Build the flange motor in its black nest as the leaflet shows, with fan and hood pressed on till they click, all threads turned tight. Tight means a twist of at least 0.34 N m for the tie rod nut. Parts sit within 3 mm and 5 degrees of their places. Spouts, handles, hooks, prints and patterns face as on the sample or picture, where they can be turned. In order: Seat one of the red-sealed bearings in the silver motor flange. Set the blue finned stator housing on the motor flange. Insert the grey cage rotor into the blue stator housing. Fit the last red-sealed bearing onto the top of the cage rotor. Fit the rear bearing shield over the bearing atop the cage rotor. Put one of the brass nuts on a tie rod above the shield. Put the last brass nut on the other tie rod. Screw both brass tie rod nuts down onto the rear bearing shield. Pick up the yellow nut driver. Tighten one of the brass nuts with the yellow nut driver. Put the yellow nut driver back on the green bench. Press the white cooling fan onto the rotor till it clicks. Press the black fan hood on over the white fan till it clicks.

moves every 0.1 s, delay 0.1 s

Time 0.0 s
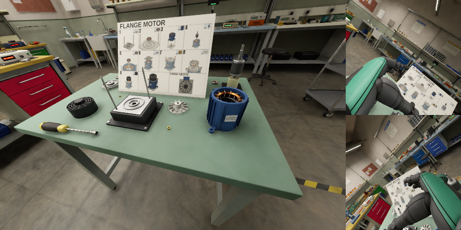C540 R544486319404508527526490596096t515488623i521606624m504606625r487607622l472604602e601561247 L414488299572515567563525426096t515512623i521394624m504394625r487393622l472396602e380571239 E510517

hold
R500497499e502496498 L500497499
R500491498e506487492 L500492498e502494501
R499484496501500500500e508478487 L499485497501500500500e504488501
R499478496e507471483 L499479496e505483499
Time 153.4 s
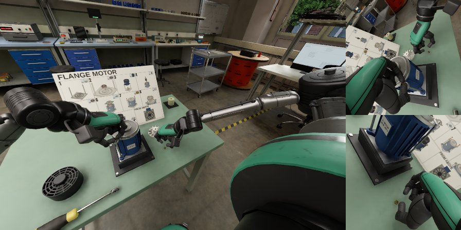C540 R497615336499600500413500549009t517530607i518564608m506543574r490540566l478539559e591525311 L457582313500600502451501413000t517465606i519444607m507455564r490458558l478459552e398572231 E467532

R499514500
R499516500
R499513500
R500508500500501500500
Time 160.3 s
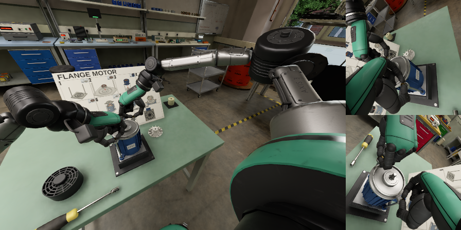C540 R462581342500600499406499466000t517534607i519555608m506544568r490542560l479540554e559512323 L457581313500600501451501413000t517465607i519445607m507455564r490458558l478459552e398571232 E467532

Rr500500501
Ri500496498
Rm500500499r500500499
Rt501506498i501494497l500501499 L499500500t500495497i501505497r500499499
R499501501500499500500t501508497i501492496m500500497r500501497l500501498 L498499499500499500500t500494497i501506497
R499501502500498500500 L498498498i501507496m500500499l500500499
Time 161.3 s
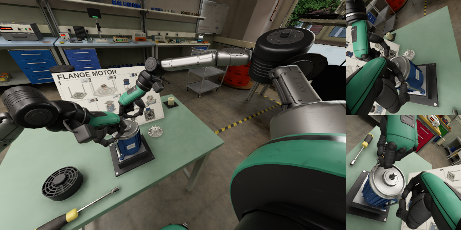C540 R462581342500600500406499466000t518535606i519555608m507545563r490543556l478542552e559512323 L456581312500600501450501413000t517464607i519444608m507455563r490457556l478459551e398571231 E467532

R500501502500524499500 L499498499500524500500
R500502502500537499500e502465484 L499498499500536500500
R500502502500535500500 L499498499501535500500
R500501502500528500500 L499498499501528500500
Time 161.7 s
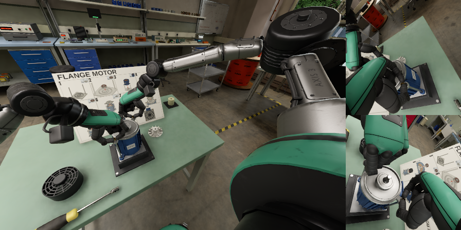C540 R462581343500600499400500501000t518535606i519555608m507545563r489543556l478542551e560504320 L456581312500600501423500436000t517464607i519444608m507455563r490457556l478459551e398570233 E467532

R501502502500525499500 L499498499500525500500
R501502502501524499500e483473483 L500498499500524500500
R502502502501523499500e493488492 L500498499500524500500
R502502502500523500500e499497498 L500498499500523500500
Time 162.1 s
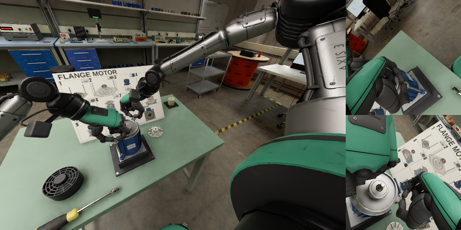C540 R462581343500600500407500536001t518535606i519555608m507545563r489543556l478542551e554490312 L457582312500600501405500467000t517464607i519444608m507455563r490457556l478459551e401568238 E467532

R502502502500524500500e498500500 L500498500500523500500
R502501502500521499500t500505498i501494497e498502502 L500498499500521500500t501496498i501505497
R501501501500512499500t500502499i500498499e501505504 L500498500500512500500t500499499i500501499
Rt500499500i500501500e504507505 L500498500t500501500i500499500
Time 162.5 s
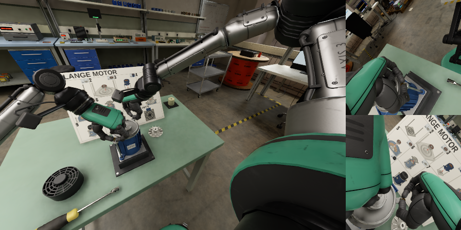C540 R462581343500600499422501563001t518534607i519555608m507545563r489543556l478542551e553490312 L457582312500600501400500498000t517464607i519444608m507455563r490457556l478459551e405565244 E467532

R501501501501499500500t500499500i500502500 L500498500500499500500t500501500i500498500
R501501501501494500500t500497500i500503500e510512507 L500498500500494500500t500502500i500497500
R500501500500483500500t500497501i500503500e518523513 L500500500500483500500t500503500i500497500
R500501500499472500500t500497500 L500500500500472500500t500502500i499497500m500501503r500501502l500500501
